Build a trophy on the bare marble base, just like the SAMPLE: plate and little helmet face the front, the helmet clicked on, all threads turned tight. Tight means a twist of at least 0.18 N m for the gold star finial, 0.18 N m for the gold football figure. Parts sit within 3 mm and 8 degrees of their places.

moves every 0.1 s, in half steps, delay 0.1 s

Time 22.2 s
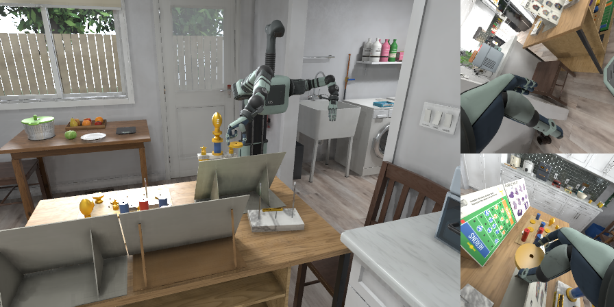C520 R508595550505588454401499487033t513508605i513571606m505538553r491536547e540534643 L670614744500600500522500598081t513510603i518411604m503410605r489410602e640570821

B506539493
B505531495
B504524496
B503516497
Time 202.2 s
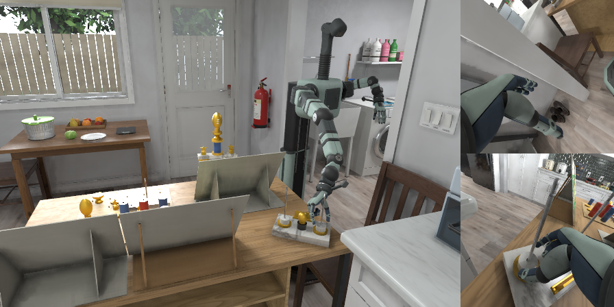C520 R590661502517583447405500470033t513508604i513571605m506536562r492534555e606578590 L739614726501600500504500600081t513510603i518411604m503410605r489410602e699570798

R501524490
R501516496t500505500i500495500
Rt500504500i500495500
R499500502t500503500i500495500
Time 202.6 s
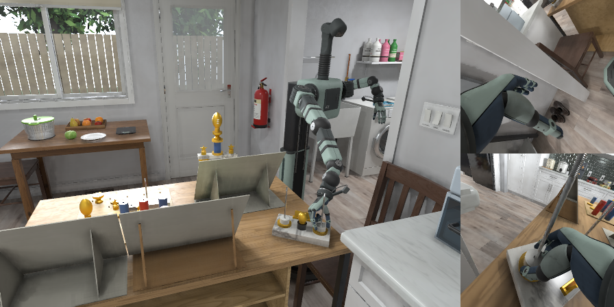C520 R590665500517583447405500470025t513513604i513566605m506536562r492534555e606590594 L739614726501600500504500600081t513510603i518411604m503410605r489410602e699570798

R499500502t500503500i500495500
Rt500503500i500495500
Rt500504500i500495500
Rt500504500i500495500
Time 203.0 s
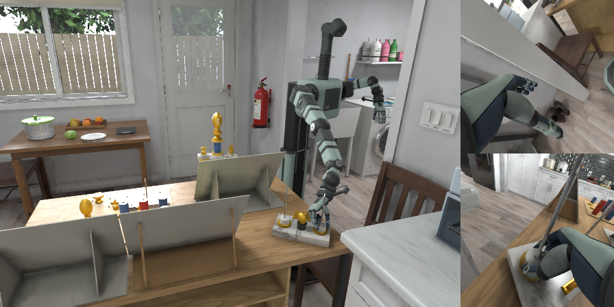C520 R591665500517583447405500470019t513516604i513560605m506536562r492534555e606592594 L739614726501600500504500600081t513510603i518411604m503410605r489410602e699570798

Rt500504500i500494500
Rt500508499i501490498m500500499r500500499
Rt501516496i502483495m500500497r500500497
Rt501521494i503479492
R494498506m500500497
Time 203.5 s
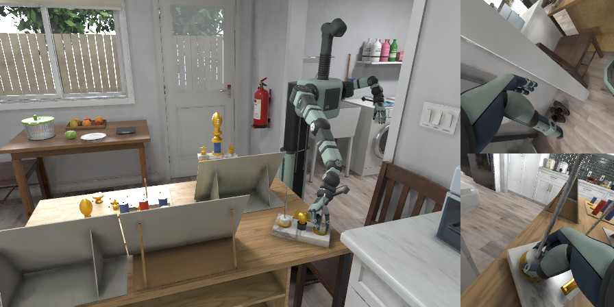C520 R590665500517583447405500470015t513519605i513557606m506536561r492534555e606592594 L739614726501600500504500600081t513510603i518411604m503410605r489410602e699570798

R489498513t502525492i504476491m500500497r500500498
R486498517t502528490i505473489r500500498
R485498520t501532488i506470487m500500497r500500498
R482498524t499535485i506468484r500500498
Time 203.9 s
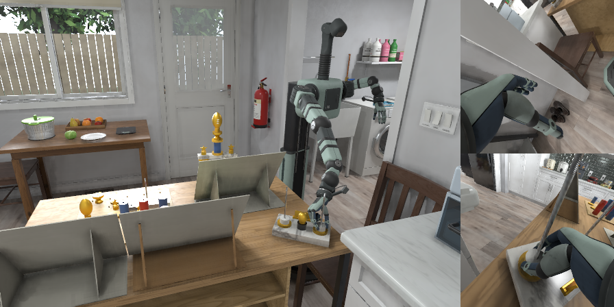C520 R590665500518583446405500469014t516519605i512556605m506537558r492534552e605588593 L739614726500600501504499600081t513510603i518411604m503410605r489410602e699570799

R481498527t498536484i506467483m500500497r500500498
R477498526t497537483r500500498
R475496526t496537484i505469484m500500498r500500498
R476496522
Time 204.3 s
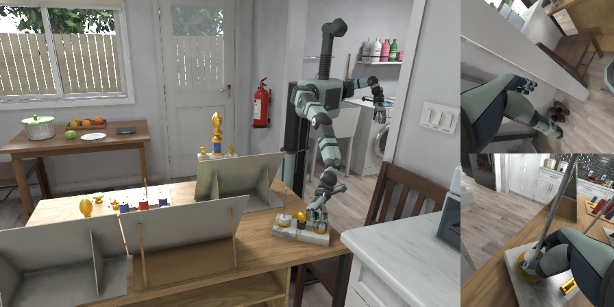C520 R589665502518582446405500469014t518518605i514554605m506537555r492534549e605583591 L739614726500600501504499600081t513510603i518411604m503410605r489410602e698570799

hold
Rm500501499r499501499
R482498511
hold
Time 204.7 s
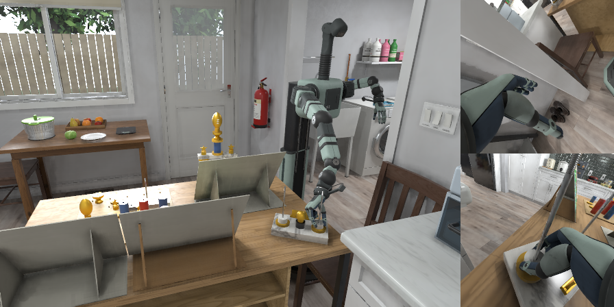C520 R588665504518583446405501469015t517518605i514553605m506537553r492535548e605581591 L739614726500600500504500600081t513510603i518411604m503410605r489410602e698570799

hold
R482498509
R474498517
R465498525
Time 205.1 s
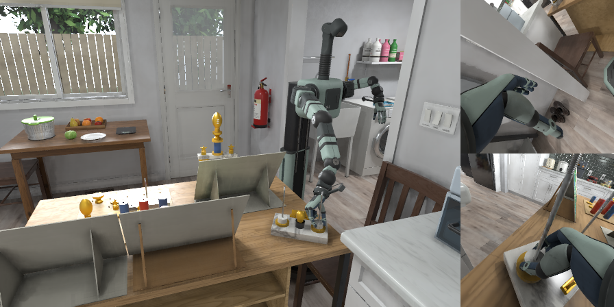C520 R588665504518582446405501469015t517518605i514553605m506538553r491535547e605581591 L739614726500600500504499600081t513510603i518411604m503410605r489410602e698570799

R459498531
R454498534t500538483i505470483r500501499
R451496537
R451496535
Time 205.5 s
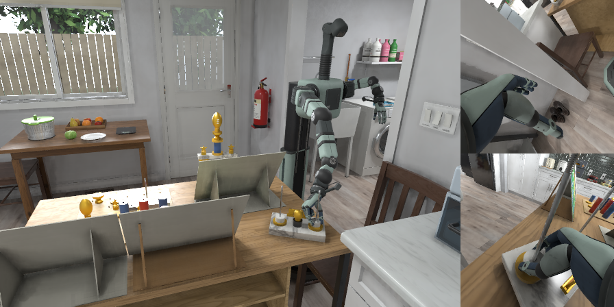C520 R585666508518582446405501469016t519516605i514551604m506538553r491536547e603577590 L739614726500600501504499600081t513510603i518411604m503410605r489410602e698570799

R454496534
R454496532
R454496532
R454496532
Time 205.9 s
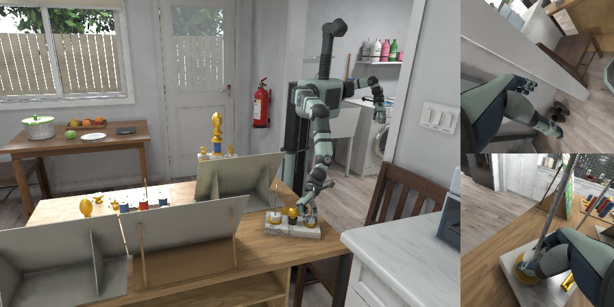C520 R581666512518582446405501469016t521515605i514550604m506538553r491536546e600573589 L739614726500600501504499600081t513510603i518411604m503410605r489410602e698570799

R454496534
R455496530
R461496523
hold
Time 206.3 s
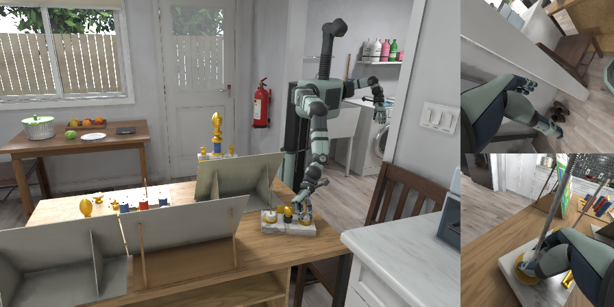C520 R577665517518582446405501469016t521515605i514550604m506538553r491536546e597570588 L739614726500600500504500600081t513510603i518411604m503410605r489410602e698570799

hold
hold
hold
R472496514
